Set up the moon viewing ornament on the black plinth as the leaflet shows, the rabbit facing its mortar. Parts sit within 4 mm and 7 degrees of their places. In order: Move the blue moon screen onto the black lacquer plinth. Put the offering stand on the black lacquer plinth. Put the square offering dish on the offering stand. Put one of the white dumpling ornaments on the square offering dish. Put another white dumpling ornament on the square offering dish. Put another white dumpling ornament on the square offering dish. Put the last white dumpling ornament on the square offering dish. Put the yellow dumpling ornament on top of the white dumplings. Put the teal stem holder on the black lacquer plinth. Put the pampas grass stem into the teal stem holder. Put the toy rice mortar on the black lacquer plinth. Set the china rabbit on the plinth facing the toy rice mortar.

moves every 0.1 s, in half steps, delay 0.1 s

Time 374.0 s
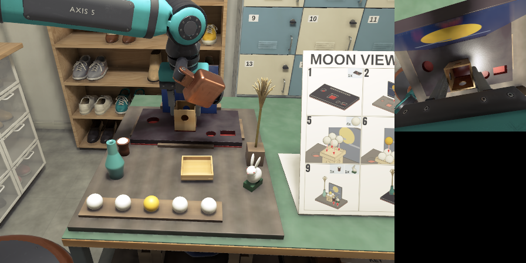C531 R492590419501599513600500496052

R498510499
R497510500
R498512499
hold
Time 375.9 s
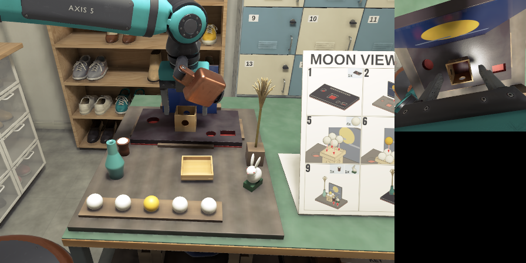C531 R493586417501599513600500496084

R518468390500496500500
R521484375500496500500
R520506369500494500500
R519528371
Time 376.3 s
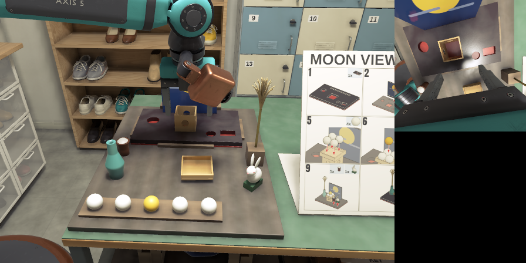C531 R495581402500599514600500498084

R518546382500496500500
R515556397498496499500
R512556425
R506548450
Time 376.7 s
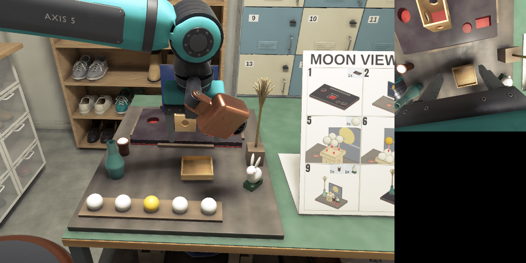C531 R499589381500599514600500501084

R503530475
hold
hold
R498498499500500500500
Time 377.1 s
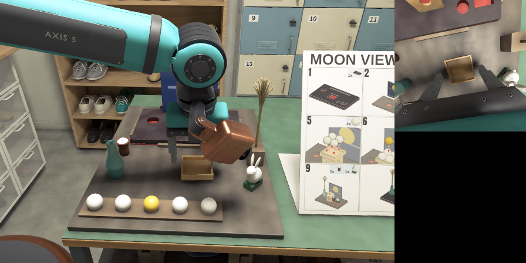C531 R500594376500599514600500501084

hold
hold
hold
R496498499
hold
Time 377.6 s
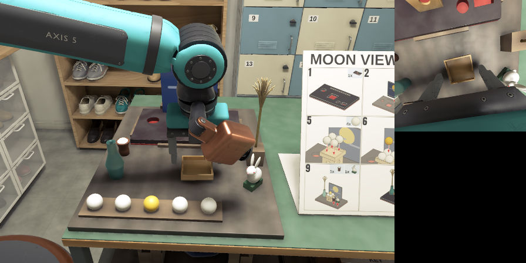C531 R500594376500599514600500501084

hold
hold
hold
R499512502
R499526502
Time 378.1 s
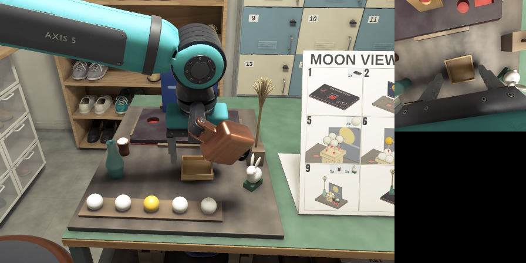C531 R500594377500599514600500501084

R498536503
R496534502
R497522500
hold
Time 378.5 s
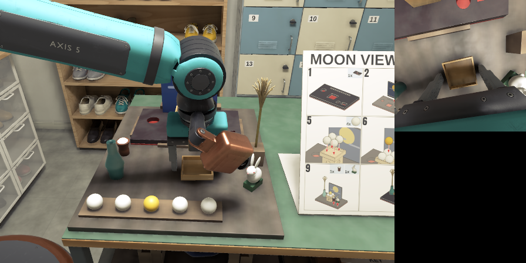C531 R500600377500599514600500501084

hold
hold
R497498500500500500478
hold
hold
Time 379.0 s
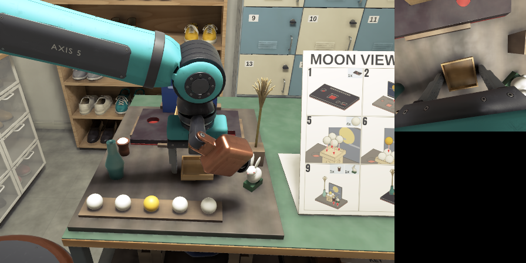C531 R500601377500599514600500501068

hold
hold
R498498499500500500495
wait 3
R498484499
R497468500
R495454511
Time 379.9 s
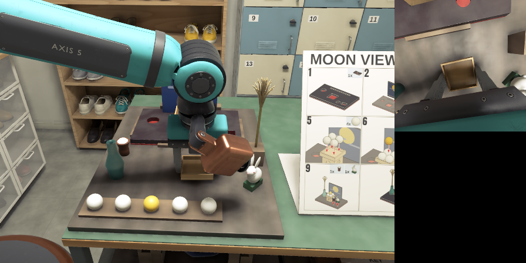C531 R500599377499599514600500501066

R491446526
R488440551500502500500
R486434574
R483434596500504500500
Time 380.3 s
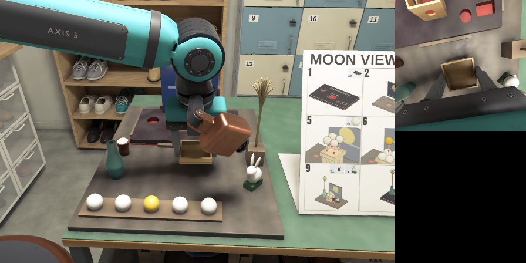C531 R499590384500599513600500501066

R479438608502504501500
R476450618502506501500
R476462623
R476480618503504500500
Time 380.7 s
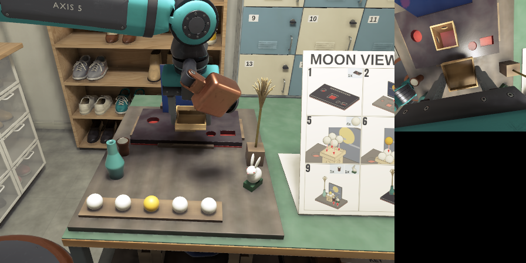C531 R495582402500599513600501498066

R480494606503504500500
R483510582
R487516555
R492514529
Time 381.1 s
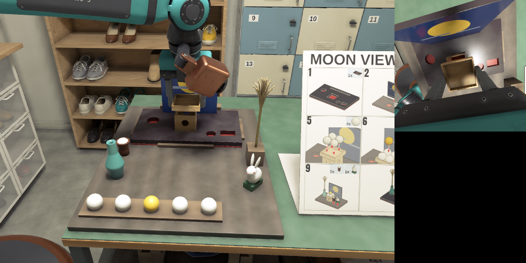C531 R493582417500599514600500496066

R495508511500500500500
hold
hold
hold
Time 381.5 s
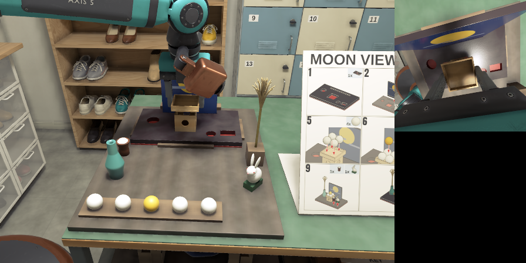C531 R493584419500599514600501496066

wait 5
R496500499
R496502499
R496506499
R497508498
R498510499
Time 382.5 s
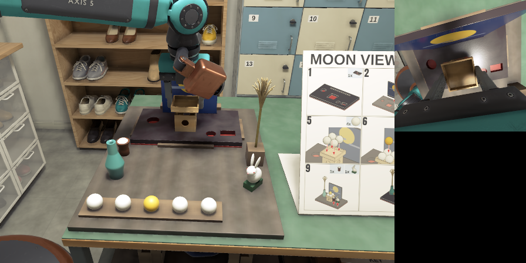C531 R492584419500599514600501496066

R498510499
R498510499
R497508498
hold
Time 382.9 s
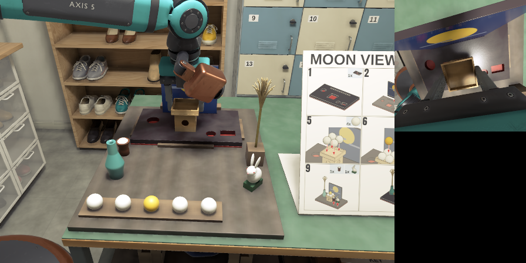C531 R492587419500599514600501496066

hold
R497496500
hold
hold
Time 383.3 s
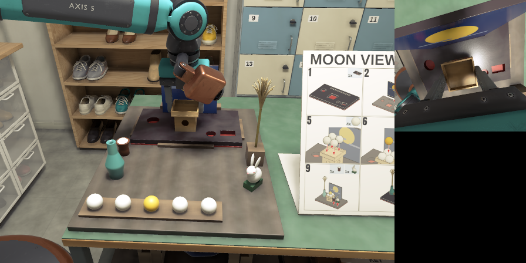C531 R492587419500599514600500496066

hold
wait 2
R498498499501500498520
hold
hold
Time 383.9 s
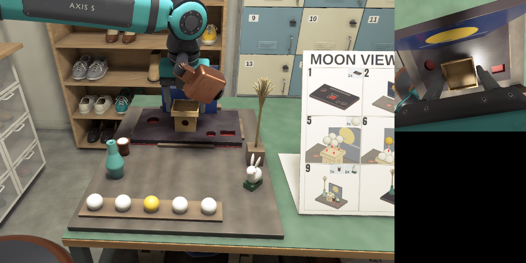C531 R492587419500599514600500496084

hold
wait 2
R497482498
R496468495
R496460482497496500500
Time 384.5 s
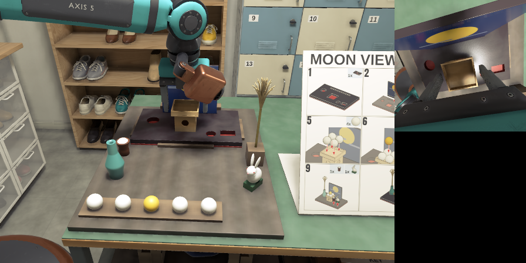C531 R492585419501599514600500496086

R496464468496488499500
R496472448493478500500
R493476434491468499500
R493478424488462499500
